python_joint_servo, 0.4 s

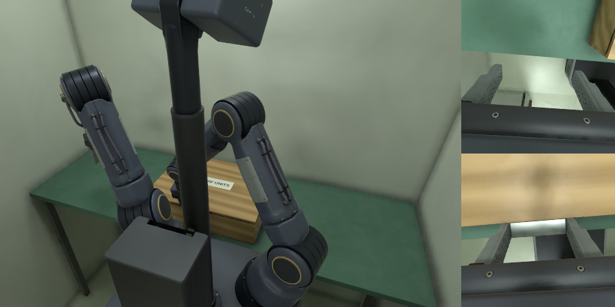R joints -73 53 -8 103 -25 39 86, 275 170 121, 27 0 -96, 0 -100 0, 70. L joints 17 7 -33 98 -11 61 -45, 291 524 222, 0 0 -100, 1 -100 0, 90. Torso joints 512. Base. Camera -418 -210 846, 79 28 -54, 34 -94 0
right.servo_j([-1.282, 0.921, -0.144, 1.802, -0.433, 0.683, 1.504])
right.gripper.move(0.070)
left.servo_j([0.303, 0.120, -0.569, 1.710, -0.188, 1.066, -0.785])
left.gripper.move(0.090)
torso.move(0.512)
base.move(0.000, 0.000, 0.000)

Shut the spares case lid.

right.servo_j([-1.282, 0.945, -0.147, 1.799, -0.431, 0.670, 1.514])
right.gripper.move(0.064)
